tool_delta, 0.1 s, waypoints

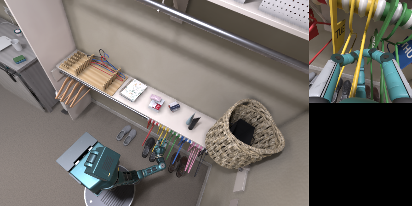R 287 1491 574, 37 16 91, 87 28 -40, 4, tips 0 -6 152, 11 6 152, -11 6 153. Base. Camera 2320, 11 83 54, 99 -14 0

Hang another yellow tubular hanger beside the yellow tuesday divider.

R488504503500500500499t500499500i500500501m500500500 B500500500
